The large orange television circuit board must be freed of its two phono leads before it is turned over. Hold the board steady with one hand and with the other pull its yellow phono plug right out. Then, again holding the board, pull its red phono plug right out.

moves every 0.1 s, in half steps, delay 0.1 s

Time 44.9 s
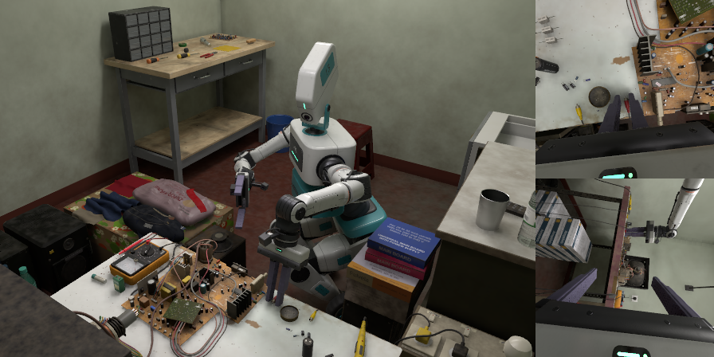C528 R477709582496500400499400500128e476730721 L508712476486597480417499556019e569661542

L517430527500500500540
L527428542500500500540
L536434556502500499540
L538446559502500499540
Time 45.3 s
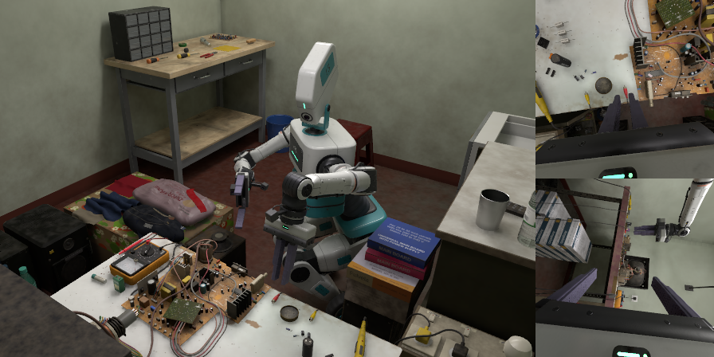C528 R477709582496500400499400500128e476730721 L512698483485597480417499556019e573657545

L535462552502500499540e546504506
L520484530502500499540
L506498511502500499540
L501502502502500499540
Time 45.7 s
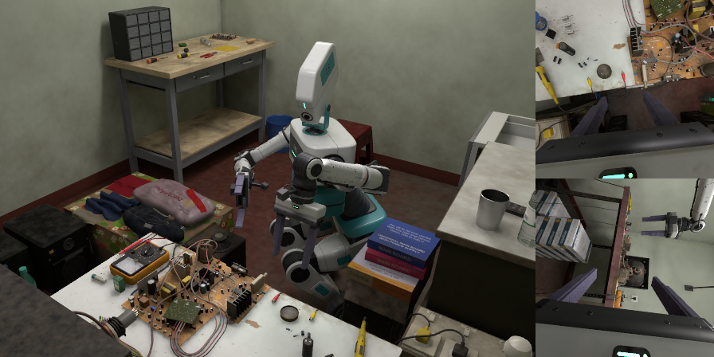C528 R477709582496500400499400500128e476729721 L518691492485597480417499556093e583656546

L500500500500500500527
hold
hold
hold
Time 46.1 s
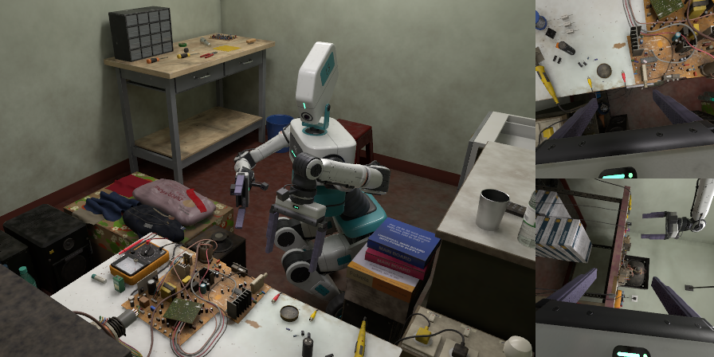C528 R477709582496500400499400500128e476729721 L518691492486597480417499556128e583657546

hold
hold
hold
hold
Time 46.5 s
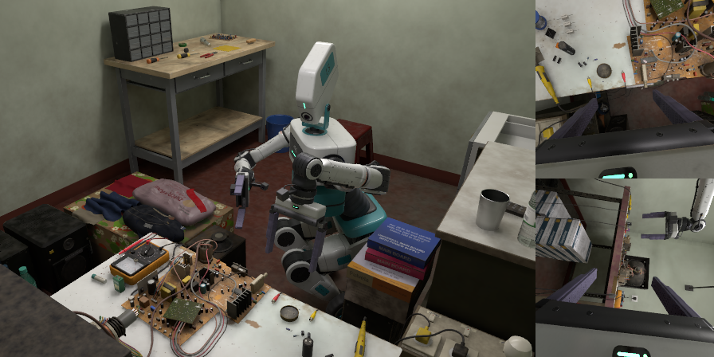C528 R477709582496500400499400500128e476729721 L518691492486597480417499556128e583657546

hold
hold
hold
hold
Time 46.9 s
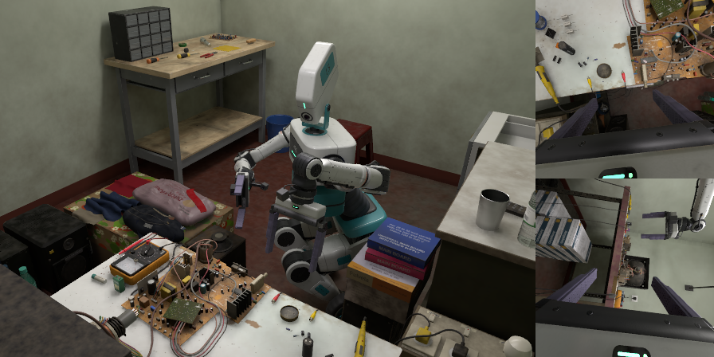C528 R477709582496500400499400500128e476729721 L518691492486597480417499556128e583657546

hold
hold
hold
hold
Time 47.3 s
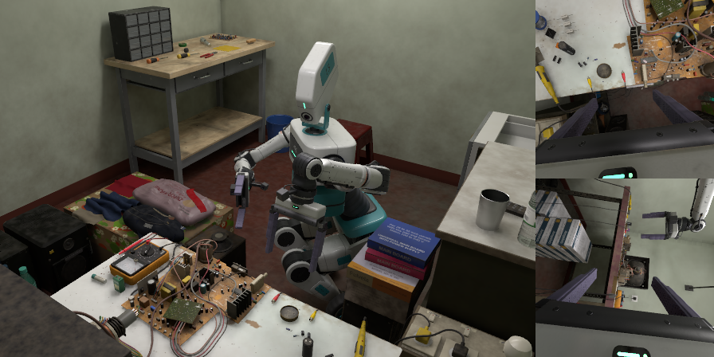C528 R477709582496500400499400500128e476729721 L518691492486597480417499556128e583656546

hold
hold
hold
hold
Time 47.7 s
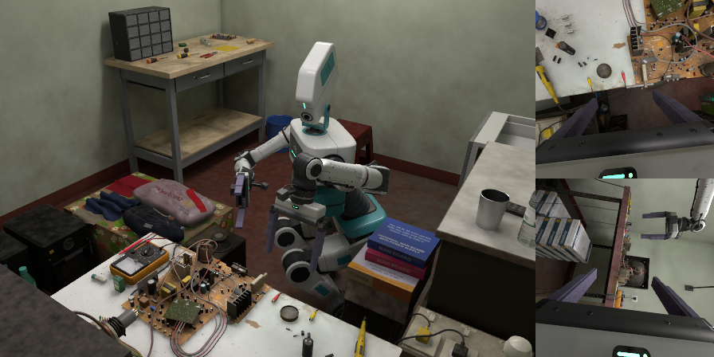C528 R477709582496500400499400500128e476729721 L518691492486597480417499556128e583656546

done
